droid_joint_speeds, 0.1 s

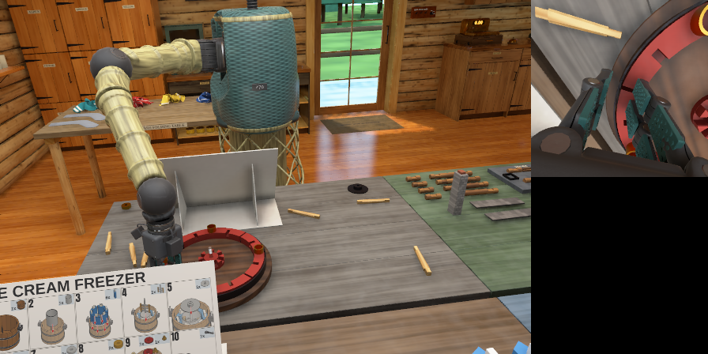R joints 98 30 47 65 -69 -56 -19, 941 -312 72, 7 -3 -100, -73 68 -7, 30. Torso joints 745. Base. Camera 1705 -115 696, -90 7 -43, 10 99 -5

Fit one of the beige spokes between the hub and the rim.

[-0.02, 0.02, 0.16, -0.10, 0.12, -0.26, -0.16, 0.73, 0.001, 0.000, 0.000, 0.00]
